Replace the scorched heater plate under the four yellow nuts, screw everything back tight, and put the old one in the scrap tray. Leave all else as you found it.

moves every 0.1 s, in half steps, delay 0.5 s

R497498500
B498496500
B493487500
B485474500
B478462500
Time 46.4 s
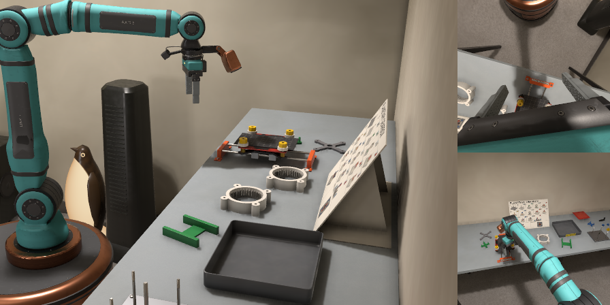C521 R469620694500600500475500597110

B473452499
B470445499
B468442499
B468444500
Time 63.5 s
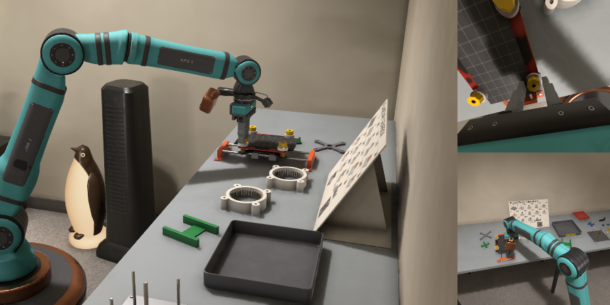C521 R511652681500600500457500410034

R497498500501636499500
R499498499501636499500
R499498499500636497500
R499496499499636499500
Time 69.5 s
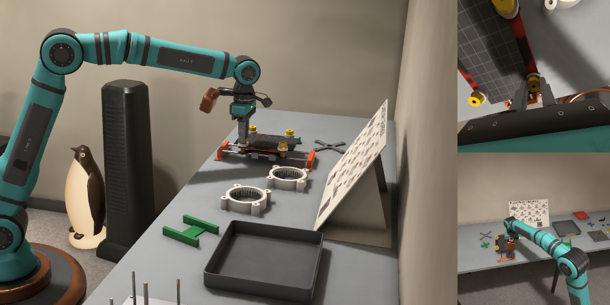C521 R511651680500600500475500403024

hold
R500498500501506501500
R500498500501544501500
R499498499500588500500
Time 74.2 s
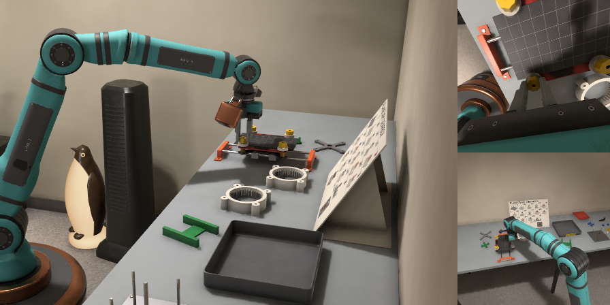C521 R511651680500600500598500479024

R497496500500362500500
R497496500500360500500
R497496500500360500500
R497496500500362500500
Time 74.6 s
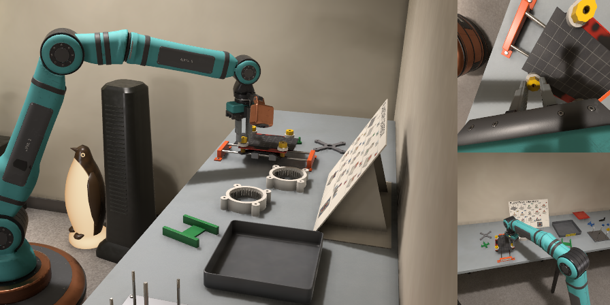C521 R511651680500600500582500557024

R497496500500362500500
R497496500500362500500
R497496500500362500500
R497496500500362500500
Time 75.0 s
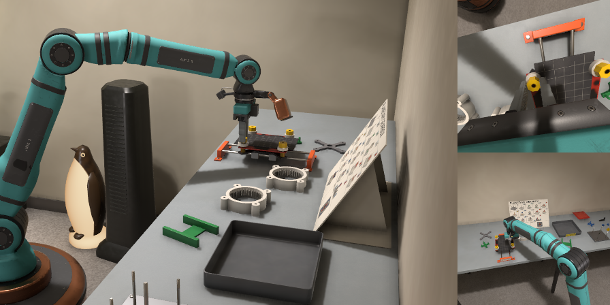C521 R511651680500600500515500599024

R497496500500362500500
R497496500500362500500
R497496500500362500500
R497496500501362501500
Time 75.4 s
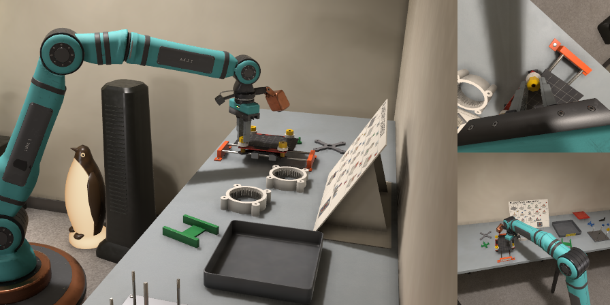C521 R511651680500600500438500578024

R497496500501360501500
R497496500500360500500
R497496500500362500500
R497496500500362500500
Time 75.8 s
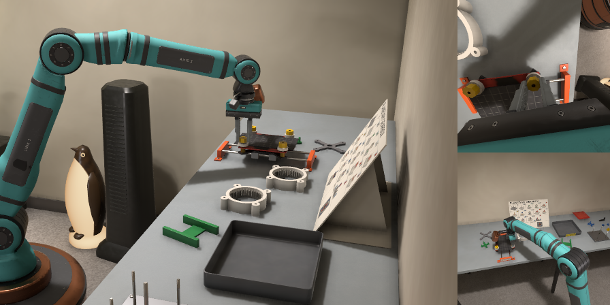C521 R511651681501600500400501508024

R497496500499384501500
R497496500499416501500
R497496500499454501500
R497496500500480500510
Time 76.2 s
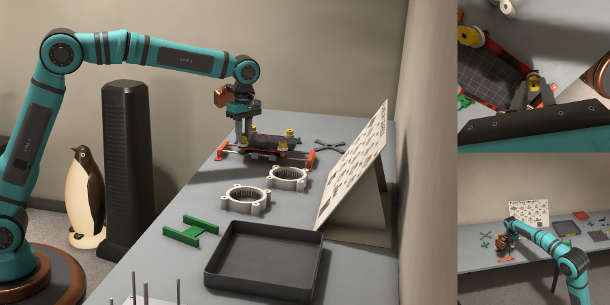C521 R511651680501600500426501433024

hold
hold
R500498500499530501500
R500500500500574500500
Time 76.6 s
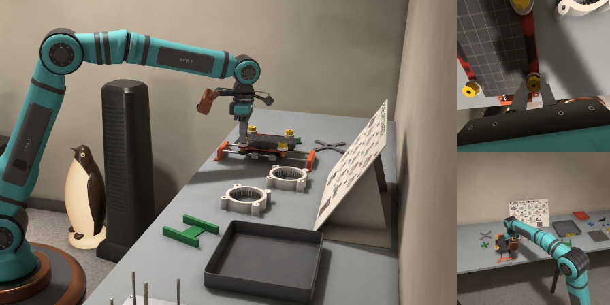C521 R511651680500600500488500401024

R500498500500616500500
R499498499500636500500
R499496499500640500500
R499498499500640500500
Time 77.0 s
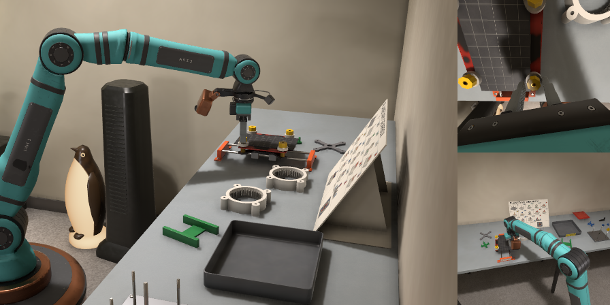C521 R511651681500600501497501400034

R499498499501640499500
R497498500501642499500
R497498500501642499500
R497498500500640500500
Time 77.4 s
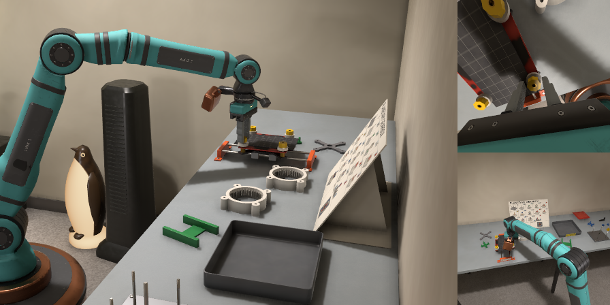C521 R511651681500600500446500416034

R497498500500640500500
R499496499500640500500
R499496499499640499500
R499496499499640499500
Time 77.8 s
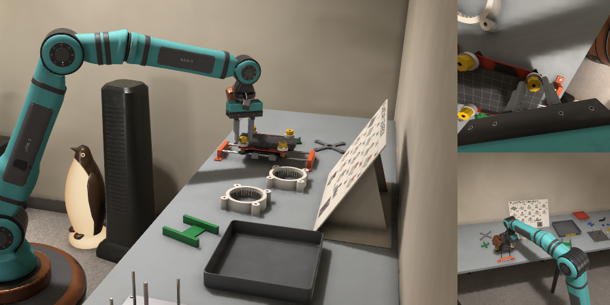C521 R511651680500600500401500483034

R499498501499640499500
R499498501499640499500
R497498500500640500500
R497498500500640500500
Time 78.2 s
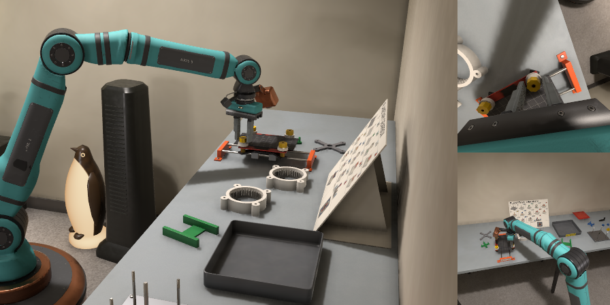C521 R511651681500600500421500562034

R499498499500640500500
R500498500499608499500
R500498500499562499485
hold
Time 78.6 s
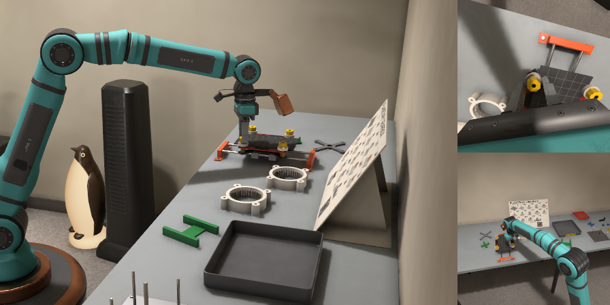C521 R511651681500600500493500600034

R497496500500504500500
hold
hold
R497496500500500500494
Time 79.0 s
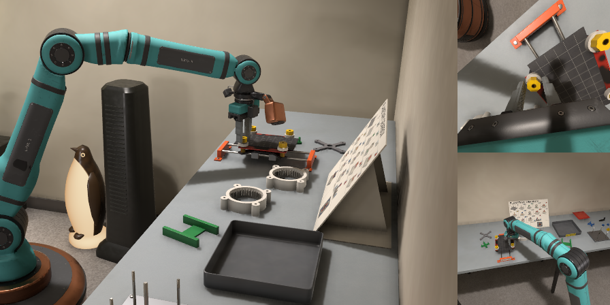C521 R511651680500600500566500575034

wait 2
R497496500500454500500
R497496500500410500500
R497496500500372500500
R497496500500364500500
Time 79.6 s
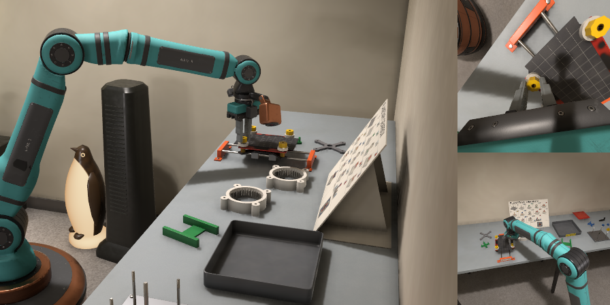C521 R511651680500600500574500568024

R497496500500362500500
R497496500500364500500
R497496500500364500500
R497496500500364500500
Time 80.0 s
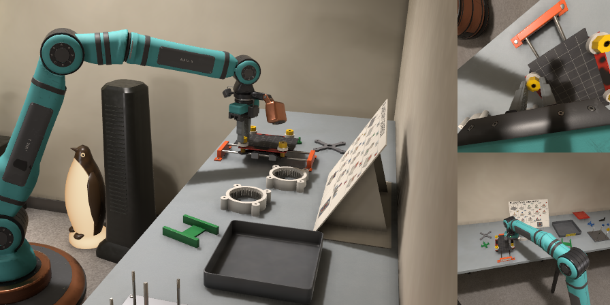C521 R511651680500600500550500587024

R497496500500362500500
R497496500500362500500
R497494500500362500500
R497494500500364500500
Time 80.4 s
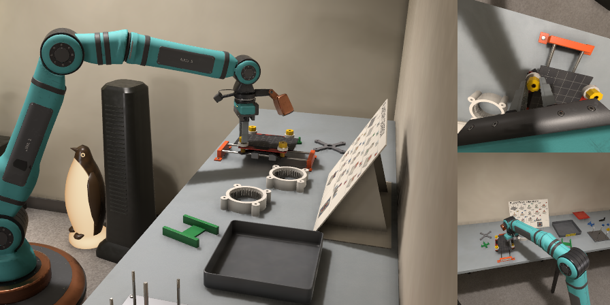C521 R511651680500600500472500596024

R499494499500364500500
R499494499500364500500
R499494499500364500500
R499494499500364500500
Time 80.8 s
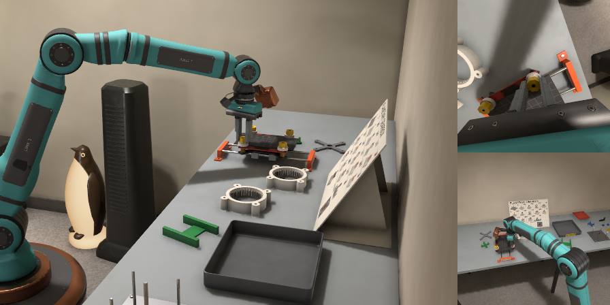C521 R511651681500600500411500546024

R499494499500362500500
R499494499500362500500
R499494499500370500500
R500494500500402500500
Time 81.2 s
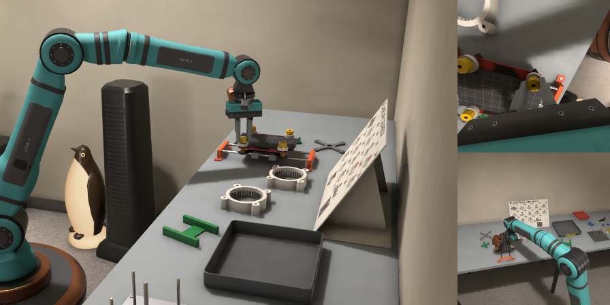C521 R511651681500600500405500467024

R499496501499436501500
R499492501
R497486500500488500500
R497486500
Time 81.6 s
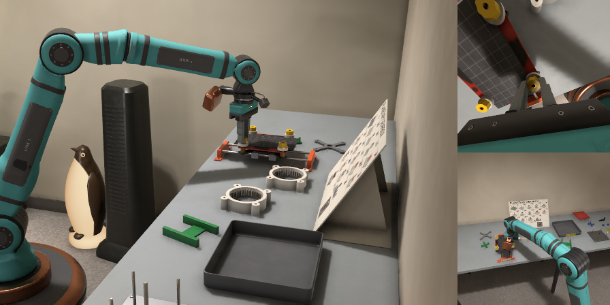C521 R511651680500600501459501409024

hold
hold
hold
R498488496499508499500
